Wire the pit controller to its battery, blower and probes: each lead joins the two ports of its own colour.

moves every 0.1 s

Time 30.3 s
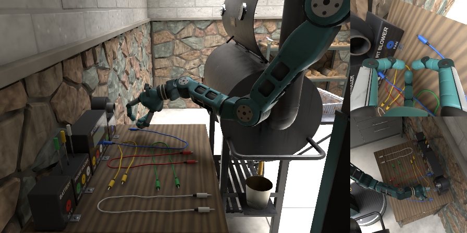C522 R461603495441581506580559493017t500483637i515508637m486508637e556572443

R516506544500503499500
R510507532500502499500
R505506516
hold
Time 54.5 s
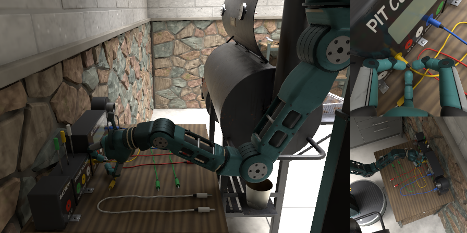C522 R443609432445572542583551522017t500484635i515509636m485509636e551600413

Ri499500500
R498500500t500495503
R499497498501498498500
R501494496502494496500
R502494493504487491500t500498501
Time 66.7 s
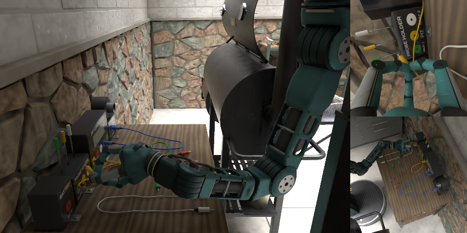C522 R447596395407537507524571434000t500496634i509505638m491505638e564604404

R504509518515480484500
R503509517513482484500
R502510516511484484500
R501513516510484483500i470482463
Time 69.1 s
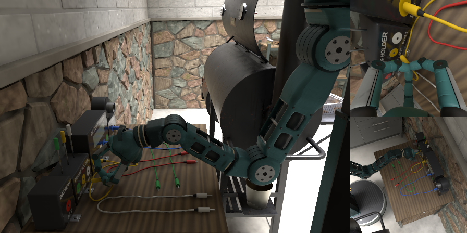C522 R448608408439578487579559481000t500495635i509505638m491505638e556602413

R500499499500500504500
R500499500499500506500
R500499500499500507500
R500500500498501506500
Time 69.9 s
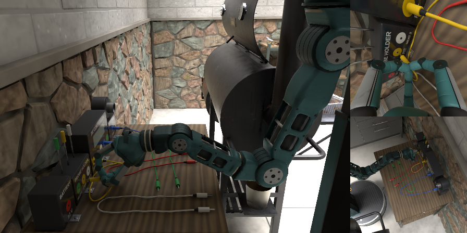C522 R447607407428568485570569479000t500495635i509505638m491505638e562604414

R493500500
R494500500
R493499501
R490500500
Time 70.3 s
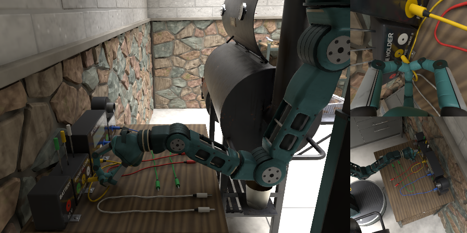C522 R446607407428568486570569479000t500495635i509505638m491505638e560604414

R488501500
R486501500
R484502501
R496504500
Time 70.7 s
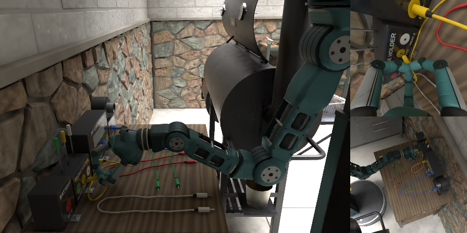C522 R445606407428568485570569479001t500496634i509505638m491505637e559603413

R497506501
hold
hold
hold
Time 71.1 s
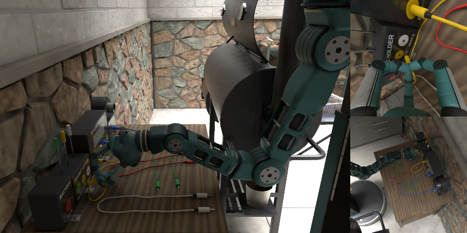C522 R445607407429568486570568479000t500496635i509505638m491505638e560604414

hold
R500501500
R502501500
hold
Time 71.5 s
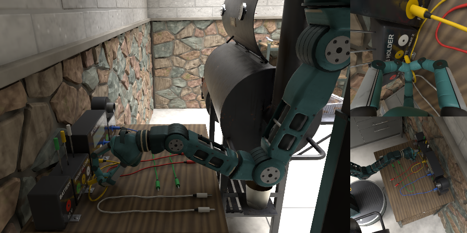C522 R445607407428568486570569479000t500496635i509505638m491505638e560604414

hold
R501500500
hold
hold
hold
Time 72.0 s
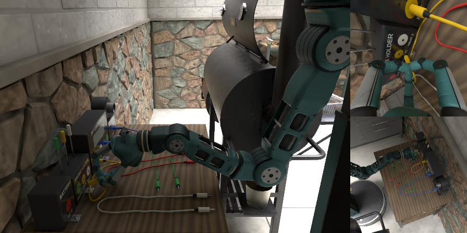C522 R445607407428568486570569479000t500496635i509505638m491505638e560604414

R508500500500501500500
R516500501502502499500
R520501503505506495500
R519502505509510492500
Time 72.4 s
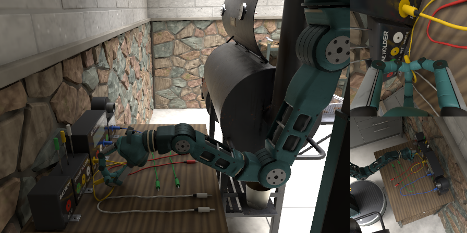C522 R451608408430571490571567478000t500496635i509505638m491505638e564605413

R518502505511513490500
R518503506511514490500
R518508505509512491500
R517515504507509493500
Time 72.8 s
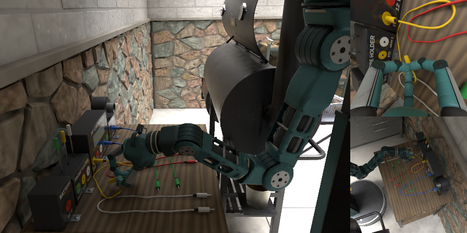C522 R458610411440579513575561475000t500496635i509505638m491505638e564605410

R513517503505505495500
R507515501502502498500
R503510500
hold
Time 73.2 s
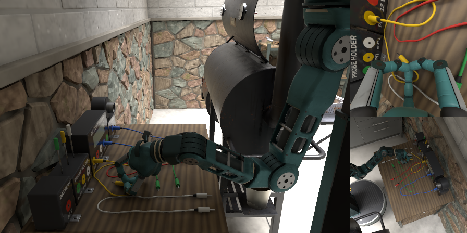C522 R462615412444581519576559473000t500495635i509505638m491505638e567606410

hold
hold
hold
Rt500520480i470483464m530483464
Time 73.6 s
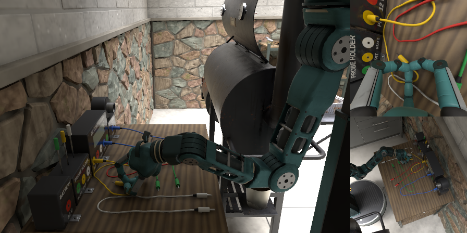C522 R462616412444581519576559473000t500496636i507504637m493504637e567606410

Rt500511488i478488477m522488477
Rt500496497i496498493m504498493
Rt500488501i506504499m493504499
Ri508505500m492505500
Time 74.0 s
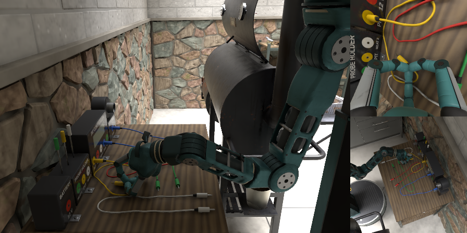C522 R462616412444581519576559473005t500489635i509505634m491505634e567606410

Rt500491503i509505502m491505502
Ri504503501m493504502
Rm495503502
R500498500i499499500
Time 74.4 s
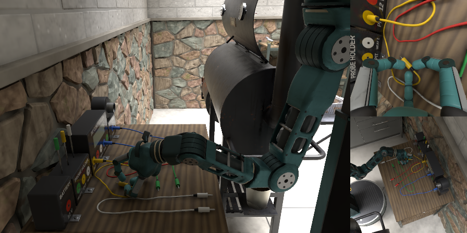C522 R462616412444581519576559473019t500483637i515509636m484509636e567606410

R501491500
R503483499
R510477496m502499500
R516477494m503498499
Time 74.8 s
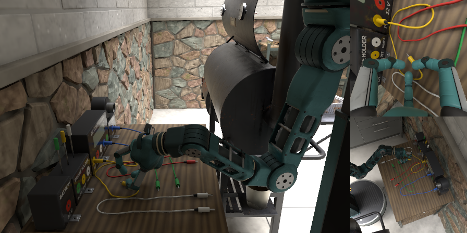C522 R465609411444581519576559473019t500483637i514508636m483510637e566605409

R516483494
R512490496
R506496498
hold
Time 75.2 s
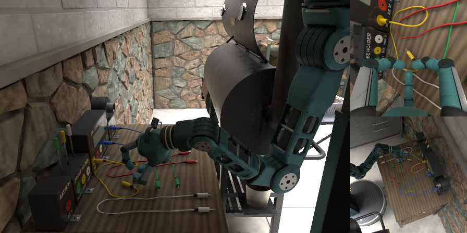C522 R469605409444581519576559474017t500483637i514508636m485509636e567606409

hold
R497506501500506500500
R494513502500511500500
R491518502500514500500
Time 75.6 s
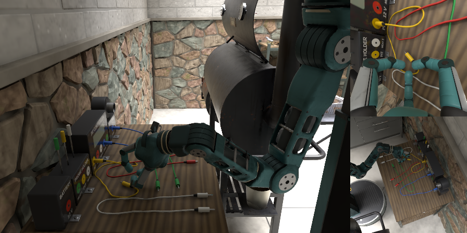C522 R468608410446581525573559466017t500483637i514508636m485509636e566605408

R491519502500513500500
R493517502500509500500
R496515502
R498511501500501500500
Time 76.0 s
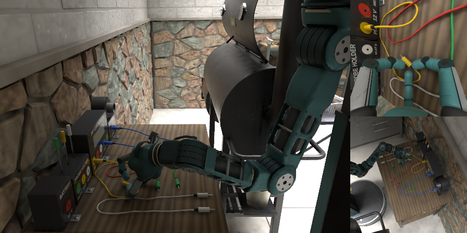C522 R465615411449581530569559458017t500483637i514508636m485509636e564605406

R500507500
hold
R500503500m500500501
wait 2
Rt500503500i498499500m501499501
R500503501t500505499i496498500m504498500
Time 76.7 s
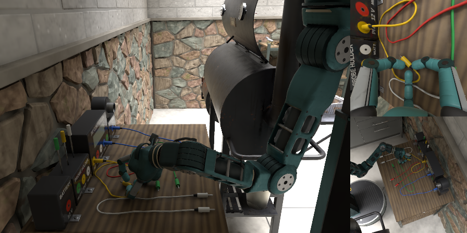C522 R465616411449581530569559458016t500483637i514508636m486508636e564605406

Rt500505500
Rt500505500i496498500m504498500
Rt500504500i496497500m504498500
Rt500505500i496497500m504498500
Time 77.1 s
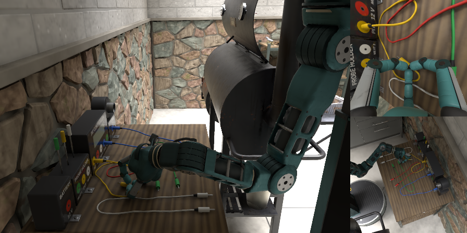C522 R465616411449581530569559458006t500490637i510506637m489506637e564605406

Rt500505500i499500500m501500500
Rt500505500i500500499
Rt500505500
Rt500505500
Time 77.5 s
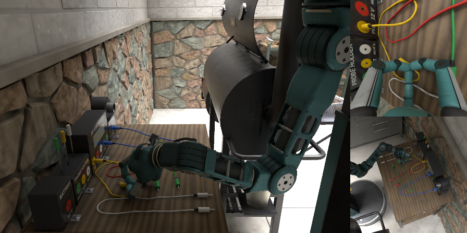C522 R465616411449581530569559458003t500495637i510506637m489506637e564605406

Rt500504496i493496495m507496495
R500504501t500512489i481489484m519489484
Rt500519480i473484470m527484471
Rt500520480i472484468m527484469
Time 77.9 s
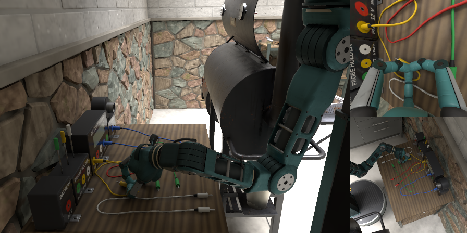C522 R465616411449581530569559458000t500497635i508505635m492505635e564605406

Rt500521480
hold
hold
R499496501503497499500
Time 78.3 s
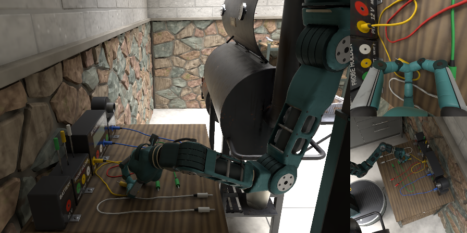C522 R465616411449581530569559458000t500498635i508504635m492505635e564605406

R496487501505494498500
R488475499507490498500t500521479i472484468
R481469496509487498500m527485468
R471480493514487499500
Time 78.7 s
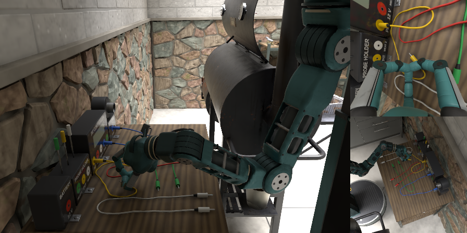C522 R461608410448579531575560473000t500497635i508504636m492505636e560603405

R465497491518489501500
R470507492517492502500t500518483i475486473m524486474
R479507495512494502500t500514486i479488479m520488479
R490504498506496502500t500511489i483490484m516491484
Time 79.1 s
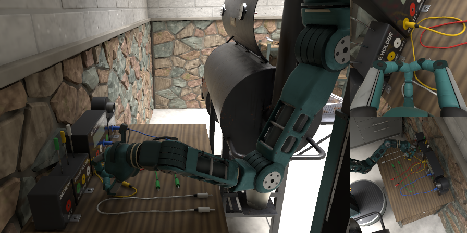C522 R448608408442571541576565496000t500497635i508504636m492505636e554601403

Rt500507493i488493489m511494489
Rt500503496i493496494m506497494
R500500501500500500500t500498499i499499498m500500498
Rt500497500i501500500m499501500
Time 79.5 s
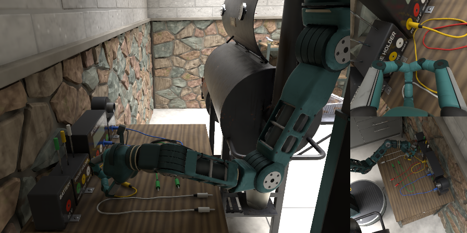C522 R448608408441569541576565498000t500496635i508505635m491505635e554601403

R500497500m499501500
R500478500t500494501i503502500m497502500
R500461500t500487502i508505501m492504501
R500468500t500484501i511506501m490506501
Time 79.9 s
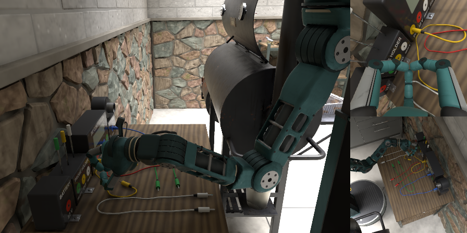C522 R448600408441569541576566499009t500489636i512507636m488507635e552600402

Rt500488501
Ri505503501m496502501
Rt500499500i501501500
hold
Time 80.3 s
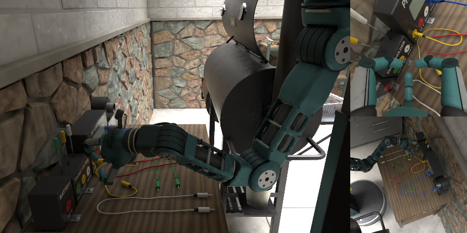C522 R448597408441569541576565498028t500478636i520511637m481511637e551599402

Ri499499500
Rt500501500m501500500e502497500
Re503493501
Rt500501500i499499500m501499500e505490501
R500501500e506489502
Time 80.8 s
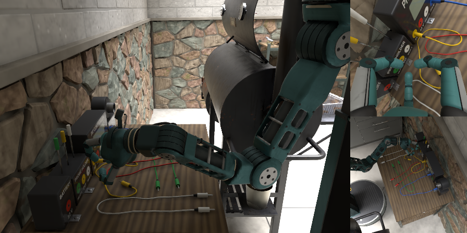C522 R448597408441569541576565498027t500479636i519511637m481511637e552597402

R500501500e506487502
Re506485502
Re507483502
Re506482502
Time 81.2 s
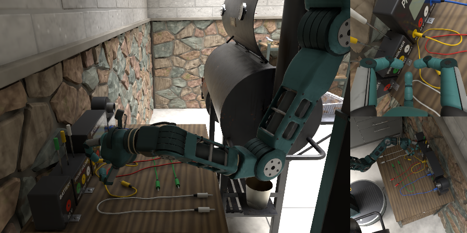C522 R448597408441569541576565498025t500479636i518510637m482511637e554590403

Re506481502
Re506481502
Re505480502
R500500500e504480501
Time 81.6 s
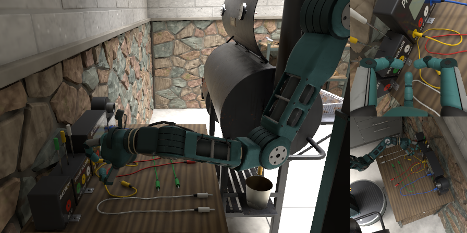C522 R448597408441569541576565498025t500479636i518510637m482511637e556582404

Re503481501
Re503482501
Re502484501
Re501486500
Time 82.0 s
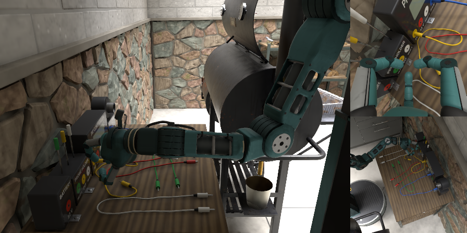C522 R448597408441569541576565499025t500479636i518510637m482511637e557575404

R500499500e501489500
Re501492500
hold
hold
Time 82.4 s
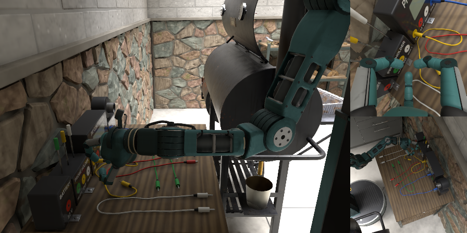C522 R448597408441569541576565498025t500479636i518510637m482511637e558571404

hold
hold
R502499501496506498500
R505499503491512495500
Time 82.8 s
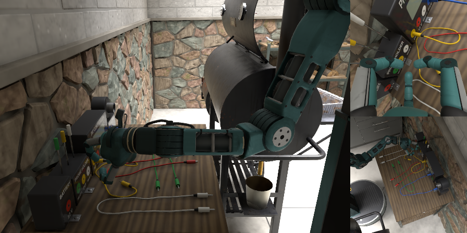C522 R448597408444572542577564492025t500479636i518510637m482511637e557571404

R509501504485518492500
R511503506482522490500
R513505507480524489500
R514505508480525489500
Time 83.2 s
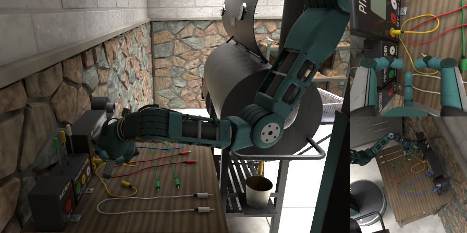C522 R454599410468588534576546453025t500479636i518510637m482511637e549567402

R515505509480525489500
R515505509480524489500
R515506509480524489500
R514507509481524490500
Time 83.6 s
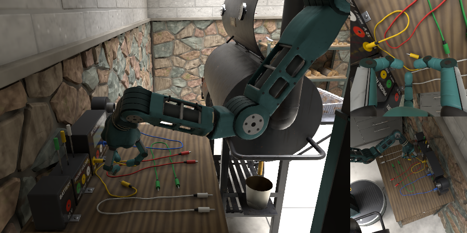C522 R461602413491599514558517420025t500479636i518510637m482511637e540562404

R509507507484520491500
R505507504488514493500
R502505501493508496500
hold
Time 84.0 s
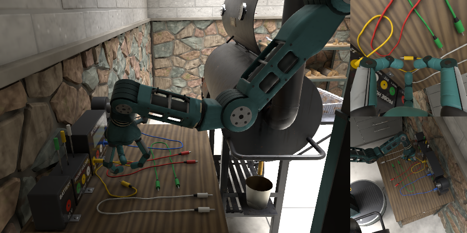C522 R463604414500600500543500410025t500479636i518510637m482511637e535559407

R500500500
hold
R500501500
R500508500
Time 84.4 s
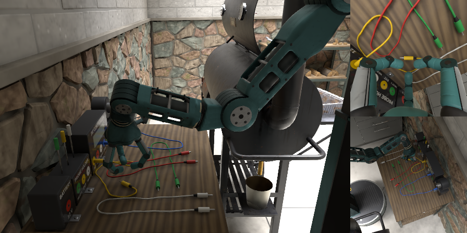C522 R463605414500600500543500410025t500479636i518510637m482511637e535559407

R500516499
R500522499500501500500
R500524498
R500521499
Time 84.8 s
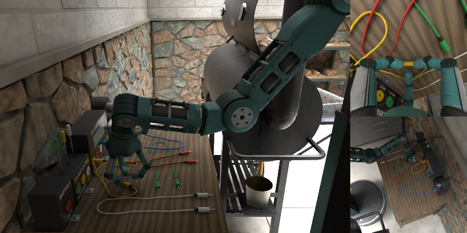C522 R463614414500600500542500409025t500479636i518510637m482511637e535559407

R501516499
R500510500
R500507500
hold
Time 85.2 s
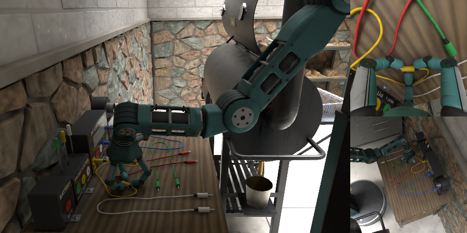C522 R463618414500600500542500409025t500479636i518510637m482511637e536560407

R500501500
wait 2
Rt500504500i496497500m505497500
hold
R500500500t500504500i495497500
